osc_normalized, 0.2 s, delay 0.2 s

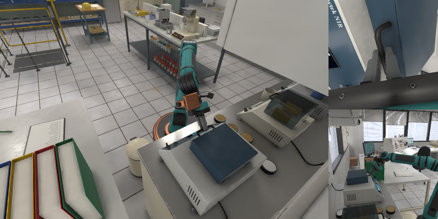R 319 473 1110, -1 69 -73, -1 73 69, 10. Camera 747 778 1657, -41 -62 -67, -85 52 4

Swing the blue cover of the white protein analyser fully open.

[-0.001, 0.112, 0.185, 0.000, 0.000, 0.000, 1.00]
